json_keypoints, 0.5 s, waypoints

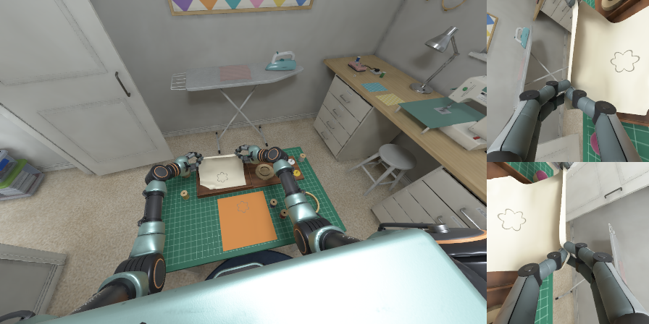R 656 -103 949, 64 58 -50, 61 0 79, 0, tips 0 -7 147, 12 2 147, -12 2 147. L 658 95 949, 64 -59 -50, -61 0 -79, 0, tips 0 4 145, 12 -4 146, -12 -6 146. Base. Head -12 53. Camera 127 -15 1587, 59 -12 -80, -21 -98 0
{"right": {"points": [579.3, -172.8, 1008.8, 650.2, -103.1, 941.0, 662.5, -103.1, 956.8], "thumb": [0.0, -7.3, 146.5], "index": [11.5, 1.8, 147.1], "middle": [-11.5, 2.0, 147.3]}, "left": {"points": [582.0, 166.1, 1008.7, 652.3, 95.3, 941.3, 664.5, 95.2, 957.0], "thumb": [0.0, 3.8, 145.3], "index": [11.5, -4.1, 146.0], "middle": [-11.5, -5.7, 146.2]}, "base": [0.0, 0.0, 0.000], "head": [-0.208, 0.924]}

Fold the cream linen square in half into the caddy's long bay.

{"right": {"points": [576.7, -173.1, 963.1, 638.2, -103.1, 886.8, 652.5, -103.2, 900.9], "thumb": [0.0, 3.0, 141.6], "index": [11.5, -5.3, 144.1], "middle": [-11.5, -6.3, 143.5]}, "left": {"points": [597.7, 166.0, 963.5, 658.6, 95.2, 887.5, 672.8, 95.2, 901.5], "thumb": [0.0, -3.2, 142.2], "index": [11.5, 0.2, 143.9], "middle": [-11.5, -0.5, 144.1]}, "base": [0.1, 0.0, 0.000], "head": [-0.205, 0.925]}
